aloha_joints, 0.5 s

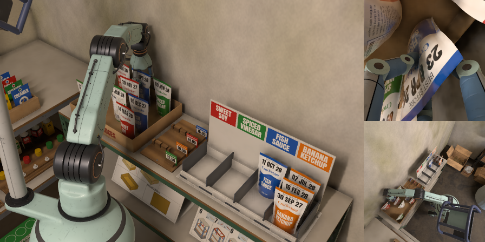R joints -8 46 59 -1 66 27, 634 91 123, 2 1 -100, 95 -32 2, 9, tips 0 -14 147, 10 7 147, -10 6 147. Torso joints 284. Base. Camera -719 -572 1146, 72 26 -64, 33 -94 -1
[-0.139, 0.806, 1.032, -0.015, 1.151, 0.465, 0.07, 0.000, -0.014, 0.147, 0.010, 0.007, 0.147, -0.010, 0.006, 0.147, 0.284, 0.000, 0.000, 0.000]

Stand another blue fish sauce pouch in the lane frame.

[-0.142, 0.743, 0.886, -0.015, 1.359, 0.464, 0.00, 0.000, -0.007, 0.144, 0.003, 0.002, 0.143, -0.002, 0.001, 0.143, 0.284, 0.000, 0.000, 0.000]
